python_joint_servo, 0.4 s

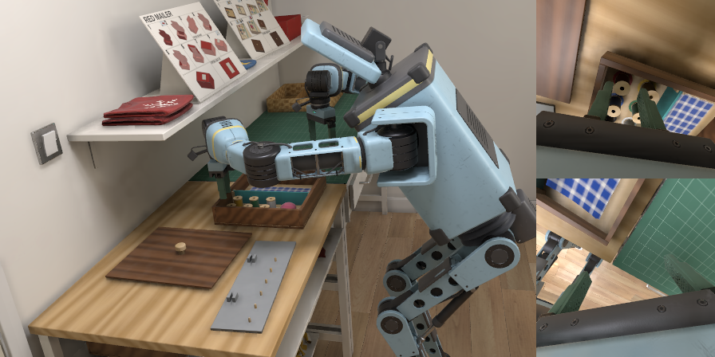R joints 124 48 -74 134 102 -101 42, 367 -183 159, 1 1 -100, 71 -71 0, 110. L joints 121 21 -82 72 -95 95 -124, 620 124 96, 1 -1 -100, 9 -100 1, 37. Torso joints 313. Base. Camera -38 1553 749, 31 -87 -37, -95 -29 -11
right.servo_j([2.166, 0.844, -1.283, 2.346, 1.779, -1.769, 0.741])
right.gripper.move(0.110)
left.servo_j([2.105, 0.365, -1.435, 1.256, -1.650, 1.662, -2.163])
left.gripper.move(0.037)
torso.move(0.313)
base.move(0.000, 0.000, 0.000)

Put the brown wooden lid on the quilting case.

left.servo_j([2.093, 0.451, -1.428, 1.248, -1.662, 1.657, -1.969])
left.gripper.move(0.039)
